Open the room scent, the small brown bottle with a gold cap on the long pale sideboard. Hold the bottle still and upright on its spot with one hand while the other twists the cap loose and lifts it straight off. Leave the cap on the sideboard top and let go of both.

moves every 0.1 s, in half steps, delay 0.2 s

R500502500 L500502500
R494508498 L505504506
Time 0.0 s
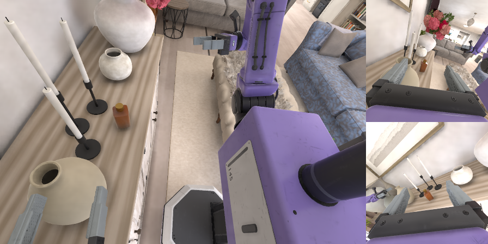C554 R523576395403507475480538590094e545515358 L460581264488507599598487513094e520545153

R487516494502498501494 L512506514502500501500
R473532485504494501500e486506504 L526512531504498501500
R455548477506488500495e480510510 L539518548504498501497
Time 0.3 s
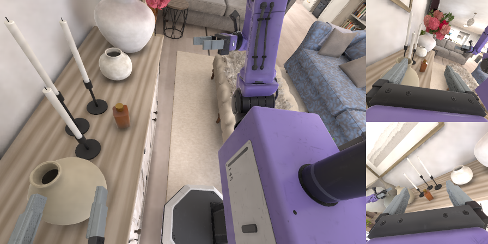C554 R522577395403507475480538590090e544515358 L460581264488507599598487513094e520545153

R436566470507486498500e472516514 L552526569506498502500
R423578463507484498494 L559534586503496503500
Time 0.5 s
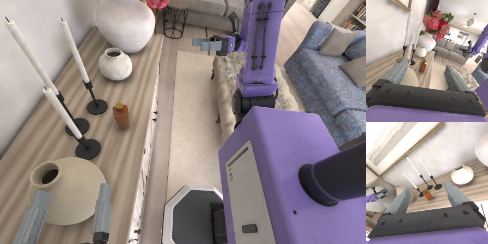C554 R520579394404507473478537590083e542516359 L463582267487506599598487514091e518547153

R413584456504482493500 L557542598
R408582452503482490494 L554546603499494502496e432562537
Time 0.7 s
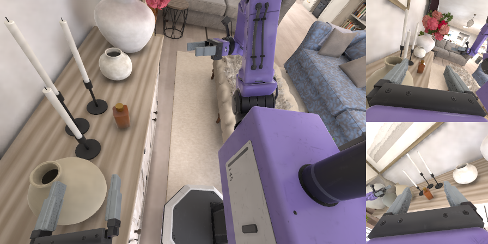C554 R514585391405508469474535590077e539518361 L467584273486504599598487514091e514551153

R405580449503484484500e426526481 L544552606496494501500
R403576449504486480494e422522461 L533558609491494501500
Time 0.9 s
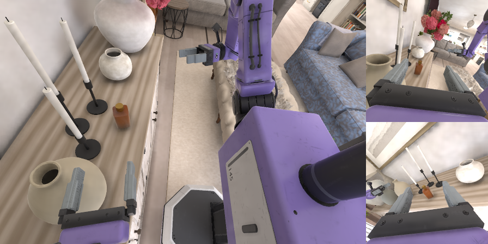C554 R506592387407510464469534589071e532521362 L472587282485504599598488516087e508557156

R402568446507488471500e415518431 L520564609487494502500
R403564442511488464495e408518398 L504568608482492503496
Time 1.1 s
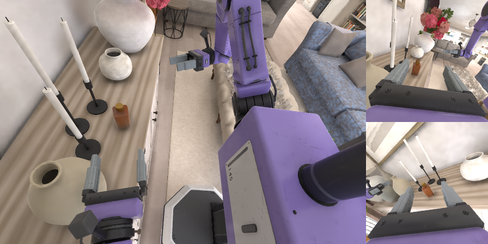C554 R498599383410514460466535587065e526524361 L476591291483505598598488518087e502559163

R402556438516490457500e411516363 L486574605480490502500
R408550433522490450495e423522331 L473578600479488502500
